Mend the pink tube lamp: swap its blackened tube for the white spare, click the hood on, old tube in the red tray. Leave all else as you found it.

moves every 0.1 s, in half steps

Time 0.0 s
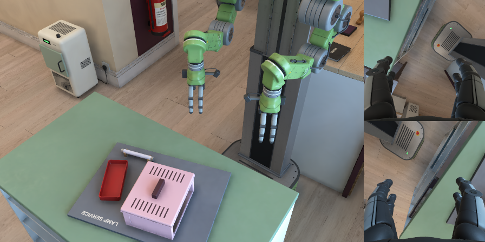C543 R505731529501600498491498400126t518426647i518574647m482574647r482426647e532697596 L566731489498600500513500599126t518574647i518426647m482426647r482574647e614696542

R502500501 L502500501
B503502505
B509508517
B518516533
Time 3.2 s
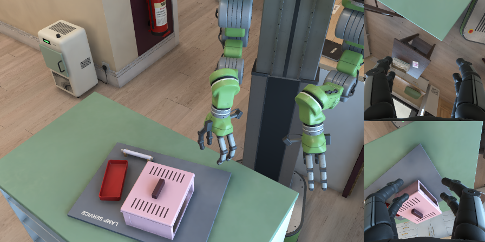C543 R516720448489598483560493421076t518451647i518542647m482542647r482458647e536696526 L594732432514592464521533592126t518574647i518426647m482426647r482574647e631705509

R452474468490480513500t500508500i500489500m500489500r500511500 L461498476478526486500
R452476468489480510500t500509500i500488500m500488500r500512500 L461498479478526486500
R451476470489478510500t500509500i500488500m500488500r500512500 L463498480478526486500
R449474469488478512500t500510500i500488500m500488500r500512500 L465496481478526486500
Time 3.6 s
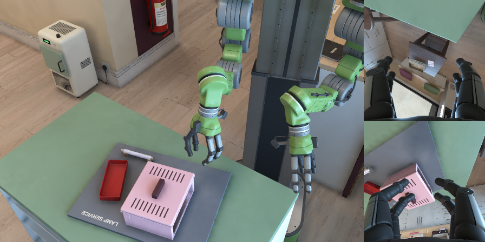C543 R504715441485595474573493432050t518462647i518528647m482528647r482472647e533696520 L586731427515583447542543580126t518574647i518426647m482426647r482574647e629708508

R449474469490478513500t500512499i500494499m500494499r500506499 L467496482478526486500
R447476468491478511500t500512499i500496499m500496499r500504499 L468496483478526486500
R443474470489480510500t500504499i500493498m500493498r500507498 L469496481478526486500
R440474475488480512500t500514496i500475491m500475491r500525491 L471496482478526486500
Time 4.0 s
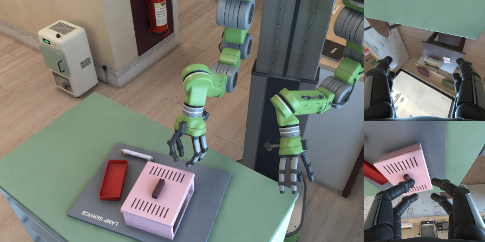C543 R492710433483592464584494445030t518473646i518519645m482519645r482481645e528695515 L578730422511572431562549561126t518574647i518426647m482426647r482574647e629711508

R438472483488478512500t500504501i500500501m500500501r500500501 L472496485478526486500
R436472489488478512500 L472494485478526486500
R439474496491480511500t500498502 L472494485477526484500
R447476498492484509500 L473494486477526484500
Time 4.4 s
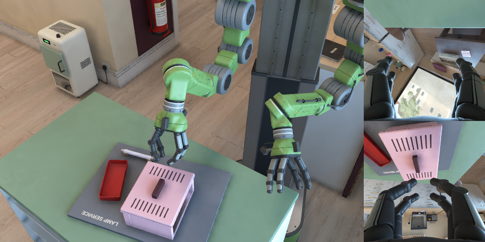C543 R478704430482588455592498460027t518478647i518520647m482521647r482480647e522694512 L571729418504558419578549539126t518574647i518426647m482426647r482574647e630714510

R458482500493488507500i500502500m500502500r500498500 L473494486479524485500
R472488499494490506500 L473494483479524485500
R487494502 L472492485477526484500
L471492487477526484500
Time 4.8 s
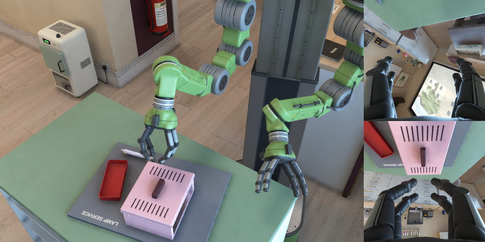C543 R472702430483586452594500466028t518478647i518522647m482522647r482478647e518694512 L564727414494544410589543516126t518574647i518426647m482426647r482574647e631716510

R503498502 L470492488479524485500
L469492490479524485500
R502498501 L469494490478526482500
L467492489478526482500
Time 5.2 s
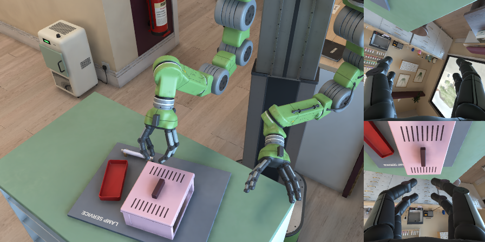C543 R472702430482586451594500465028t518478647i518522647m482522647r482478647e518694512 L556726411482531407595532492126t518574647i518426647m482426647r482574647e632717511

L463492491479524485500
L462492493479524485500
L464494494478526482500
L461492495478526482500
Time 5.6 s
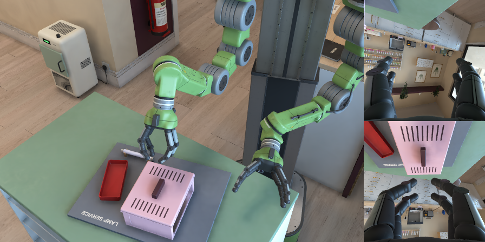C543 R472702430482586452594500465028t518478647i518522647m482522647r482478647e518694512 L547724409468519407594516470126t518574647i518426647m482426647r482574647e631719510

L461494495479524485500
L460494497479524485500
L459492498477524484500
L460496501478524482500
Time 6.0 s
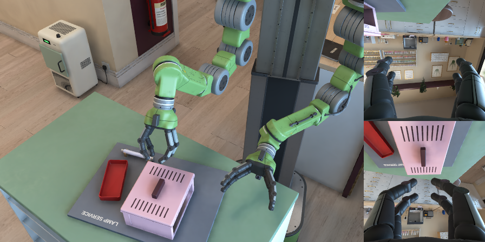C543 R472702430482586452594500465028t518478647i518522647m482522647r482478647e518694512 L537722408453509412588497453126t518574647i518426647m482426647r482574647e629719509

L458494500477526484500
L458494500477526484500
L460494501479524485500
L458494503479524485500
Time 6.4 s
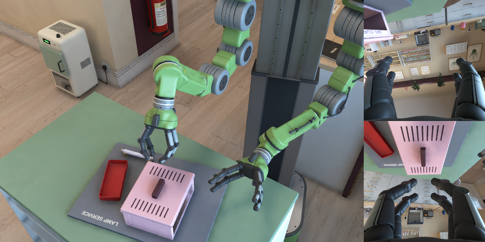C543 R472702430482586452594500465028t518478647i518522647m482522647r482478647e518694512 L527721408438502422576478439126t518574647i518426647m482426647r482574647e626719506

L460496504477524484500
L460496504477524484500
L460496504477524484500
L463498503476524485500
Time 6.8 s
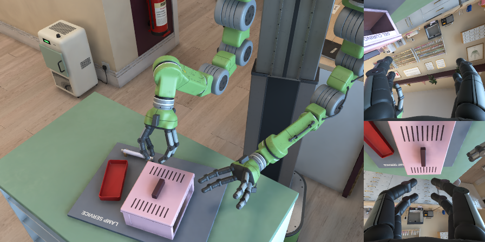C543 R472702430482586452594500465028t518478647i518522647m482522647r482478647e518694512 L517720409425497434561458433126t518574647i518426647m482426647r482574647e622715502

L466498505476524485500
L466498505477524484500
L467496503476524485500
L469496505476524485500
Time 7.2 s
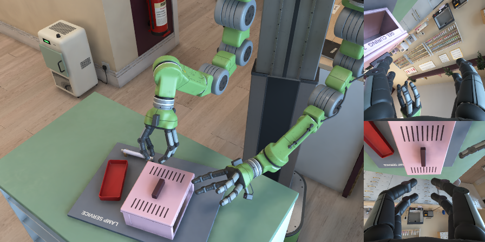C543 R472702430482586452594500465028t518478647i518522647m482522647r482478647e518694512 L509720410414495450542439433126t518574647i518426647m482426647r482574647e618711496

L472496504476524485500
L475496503476524485500
L479496504476524485500
L482496503477524488500
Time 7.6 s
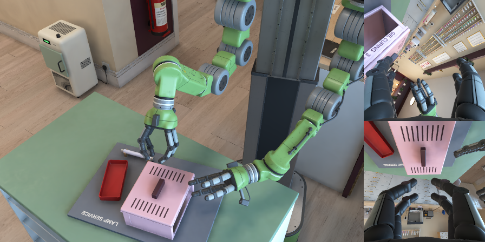C543 R472702430482586452594500465028t518478647i518522647m482522647r482478647e518694512 L503720411406498467523424440126t518574647i518426647m482426647r482574647e613708490

L483496501477524488500
L486494501477522488500
L490494501481518488500
L494496501486512492500
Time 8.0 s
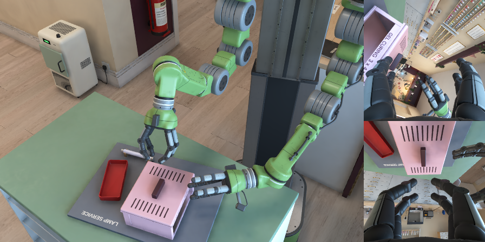C543 R472702430482586452594500465028t518478647i518522647m482522647r482478647e518694512 L499719411402502481508414450126t518574647i518426647m482426647r482574647e609705483

L499498502493508496500
hold
L503498502500500500500
hold
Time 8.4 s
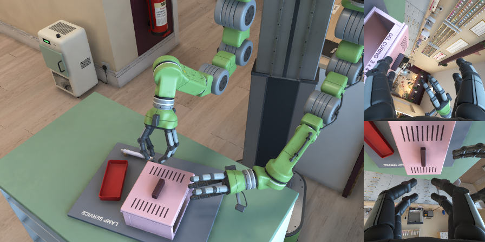C543 R472702430482586452594500465028t518478647i518522647m482522647r482478647e518694512 L499719411401502484506413452126t518574647i518426647m482426647r482574647e609704481

hold
hold
R503498502 L503496502
R505496503
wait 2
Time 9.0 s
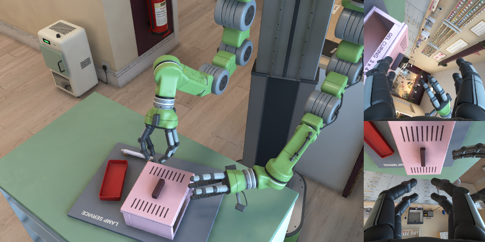C543 R472702430482586452594500465028t518478647i518522647m482522647r482478647e518694512 L499719411401502483506413452126t518574647i518426647m482426647r482574647e609704481

hold
R502500501
R502508501e498512496 L503506502e498510499
R502522501e498528496 L503522502e498526499
R503536502e498540496 L502538501e498540499
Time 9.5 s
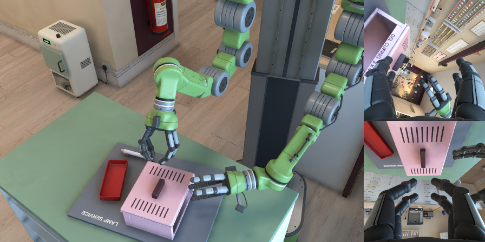C543 R472705430482586452594500465028t518478647i518522647m482522647r482478647e518697512 L500722412401502483506413452126t518574647i518426647m482426647r482574647e609707482

R503546502e499548497 L502548501e499548497
R502554501e500552500 L502554501e499550497
R502552501e500550500 L502552501e498548496
R503548502e500546500 L502546501e499546497
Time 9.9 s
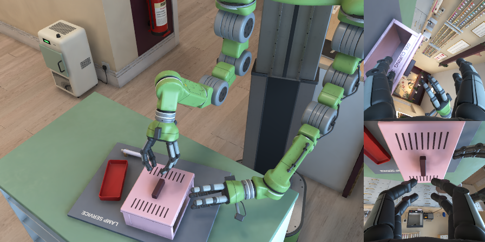C543 R472716430482586452594500465028t518478647i518522647m482522647r482478647e518708512 L499733411401502483506413452126t518574647i518426647m482426647r482574647e609718481

R503536502e498540496 L503534502e500542500
R502522501e497530493 L503520502e500532500
hold
hold
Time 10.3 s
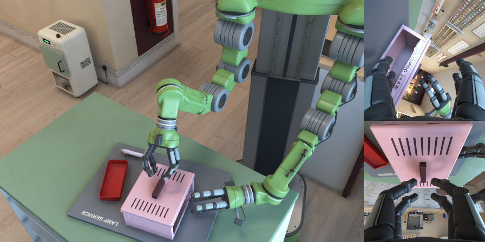C543 R472722430482586452594500465028t518478647i518522647m482522647r482478647e518714511 L499739411401502483506413452126t518574647i518426647m482426647r482574647e609725482

hold
hold
hold
R499516494 L481504500
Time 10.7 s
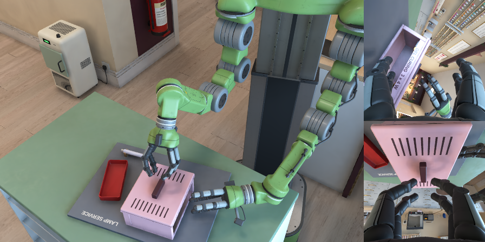C543 R472722430482586451594500465028t518478647i518522647m482522647r482478647e518714512 L499739411401502483506413452126t518574647i518426647m482426647r482574647e609724481

R495532485 L460508497499500502500
R492534483 L447508495
R492530483 L444506492
R494526487 L448502494
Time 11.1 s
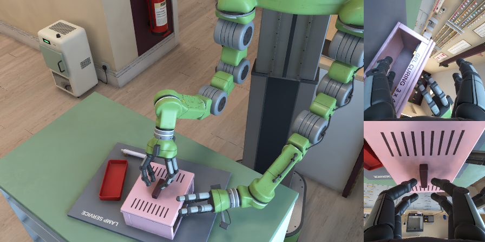C543 R470730426483586452594499465028t518478647i518522647m482522647r482478647e518717510 L487741410401501484507413452126t518574647i518426647m482426647r482574647e601723476

R499520490 L456502494
R500516493 L471506498
R500516493 L487510499
R500510496 L497508501
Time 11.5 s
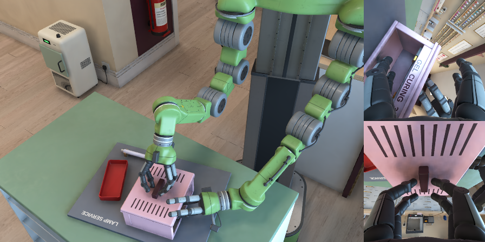C543 R469734424483586452594499465028t518478647i518522647m482522647r482478647e518718510 L481743409401501484507413452126t518574647i518427647m482426647r482574647e595720473

R501502498
hold
R502500501
hold
Li500498499
Rt500503500i500497500m500497500r500503500
Rt500505500i500495500m500495500r500505500
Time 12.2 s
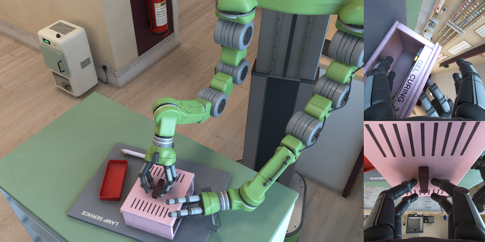C543 R469734423482586452594500465026t518479647i518521647m482521647r482479647e517719510 L481743409401502483507413452126t518574647i518427647m482426647r482574647e595720473

Rt500505500i500495500m500495500r500505500
Rt500505500i500495500m500495500r500505500 Li500497499
Rt500505500i500495500m500495500r500505500
Rt500505500i500495500m500495500r500505500
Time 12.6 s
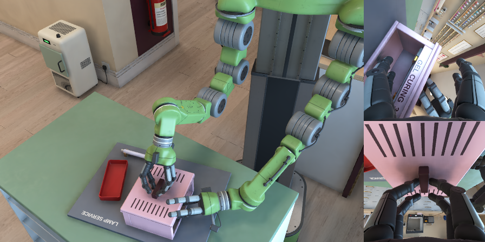C543 R469734423482586452594500465016t518484647i518516647m482515647r482485647e517719510 L481743409401502483507413452126t518574647i518427647m482426647r482574647e595720473

Rt500500499i500500499m500495500r500505500
Ri500500499m500495500r500505500 Li500497499
Rt500500499m500495500r500505500
Rm500495500r500503500
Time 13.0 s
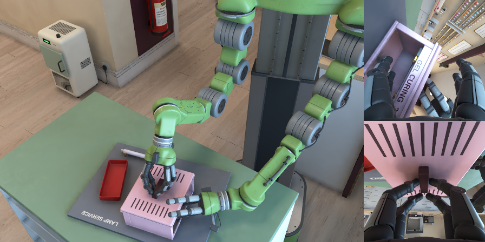C543 R469734423482586451594500465017t518484647i518516647m482510648r482489648e517719510 L481743409401502483507413452126t518574647i518427647m482426647r482574647e595720473

Rt500508497i500489496m500489495r500512495
Rt500523489i500468483m500469480r500532480
R502498501502500501500t500534478i500454466m500454461r500547461
Rt500536475i500452461m500451455r500550455 Li500496498
L504502500
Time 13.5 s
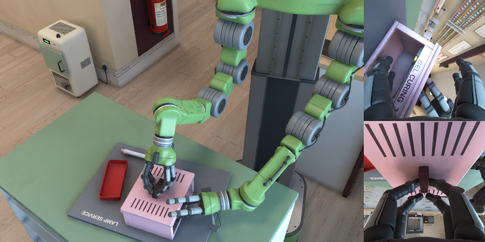C543 R469734423482586452594500465011t518487645i518513646m482510647r482490647e517719510 L481743409401501483507413452126t518574647i518427647m482426647r482574647e595720473

Rt500535476 L506508501
R503496499 L509514501
R503488499m500450454 L510514499
R504480500 Li500492497
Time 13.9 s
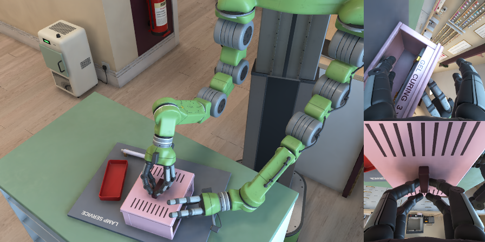C543 R469734423482586452594500465011t518487645i518514646m482510647r482490647e517719509 L481744409401501484507413451126t518574647i518432649m482426647r482574647e595721473

R503472502 Li500489496
R503464502 L507508500i500487495
R505470503 Li500486494
R502482501 Li500485494
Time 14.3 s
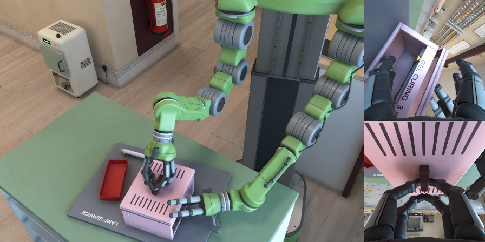C543 R469729423482586452594500465011t518487645i518514646m482504644r482495645e517716508 L481744409401500484508413451126t518574647i518432649m482426647r482574647e595721472

R502488501t500534477i500452461m500458461r500544460 Li500484493
Li500483493
R503496499 Li500482492
hold
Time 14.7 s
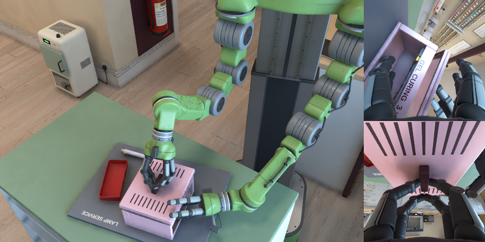C543 R469728423482586452594500465011t518487645i518514646m482504644r482495645e516715508 L481743409401500483508413452126t518574647i518431649m482426647r482574647e595721472

Li500481491
Li500480490
R498496503500502500500 L504508500
R482492515500510500500 L502502501i500479490
R463488526500518500500 L499496502i500480490
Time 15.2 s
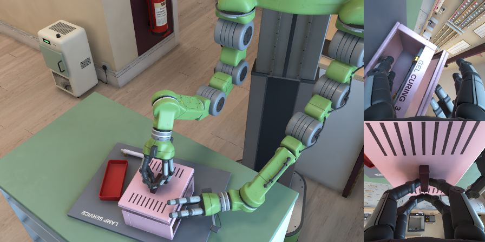C543 R467727425481586453593500462011t518487645i518514646m482504644r482495645e516715508 L481743409401500483508413452126t518574647i518427647m482426647r482574647e595721472

R444484538500526500500 L501498503i500481490
R429480548499532502500
R424484552499536502500
R423490553500536500500 Li500486492
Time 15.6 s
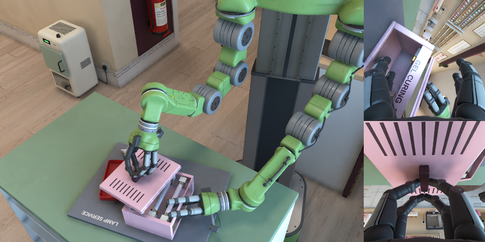C543 R452724434470586458582500442011t518487645i518514646m482504644r482495645e512714510 L481742408401501483508412452126t518574647i518423645m482426647r482574647e595720472

R424498554502536501500 Li500487493
R424502554501536503500
R423506556499536502500 Li500488494
R422508558500536500500
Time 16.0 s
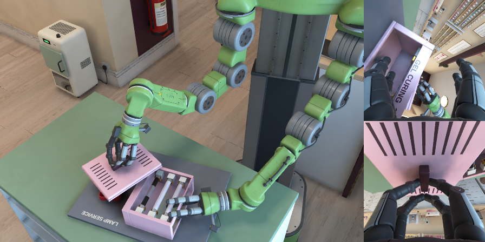C543 R434725446460585467563500422011t518487645i518514646m482504644r482495645e506714511 L481742408401501483508412452126t518574647i518423645m482426647r482574647e595720472

R423514556502534501500 Li500489495
R422514558501536503500e471496506
R422516558499536502500e471494506 Li500490495
R425518557499536502500e467494503 Li500490495
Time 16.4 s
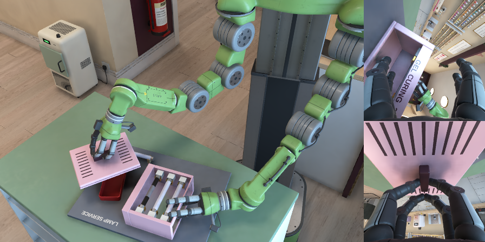C543 R416729459452585479540500408011t518487645i518514646m482504644r482495645e500713513 L481742409401501483507412452126t518574647i518424646m482426647r482574647e595720472

R425518557499536502500e466492502
R426518556501536503500 Li500490495
R427520554502534501500 Li500491495
R428522552500534500500
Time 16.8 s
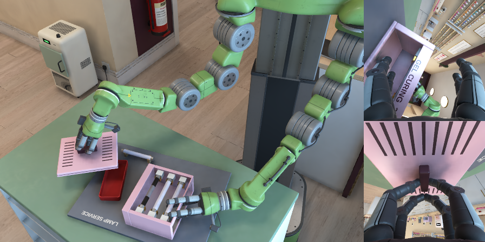C543 R398734472448585493514500401011t518487645i518514646m482504644r482495645e491711513 L481742409401501483507412452126t518574647i518425646m482426647r482574647e595721472

R432524550499536502500
R438528547499536502500 Li500491496
R447534540501536503500
R457538532501534503500
